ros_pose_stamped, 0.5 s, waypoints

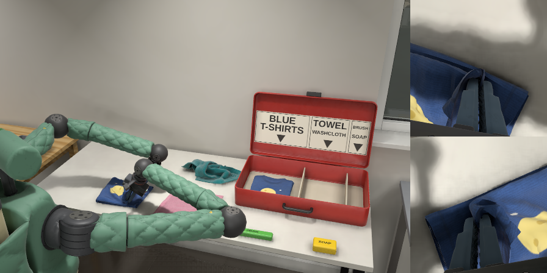R 570 -142 35, 0 47 -88, -1 88 47, 5. L 721 -145 34, 0 47 -88, 1 -88 -47, 4. Base. Camera -817 -1023 1146, 84 30 -44, 32 -95 -3
right_pose: {position: {x: 0.5705, y: -0.1419, z: 0.0351}, orientation: {x: 0.003, y: -0.971, z: -0.241, w: 0.002}}
right_gripper: {position: 0.0050}
left_pose: {position: {x: 0.7209, y: -0.1451, z: 0.0336}, orientation: {x: -0.970, y: -0.006, z: 0.000, w: 0.242}}
left_gripper: {position: 0.0039}
base: {forward: 0.0000, left: 0.0000, turn_left: 0.000}

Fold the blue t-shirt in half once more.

right_pose: {position: {x: 0.5705, y: -0.1467, z: 0.0383}, orientation: {x: 0.004, y: -0.971, z: -0.241, w: 0.001}}
right_gripper: {position: 0.0360}
left_pose: {position: {x: 0.7208, y: -0.1502, z: 0.0378}, orientation: {x: -0.970, y: -0.006, z: -0.001, w: 0.242}}
left_gripper: {position: 0.0361}
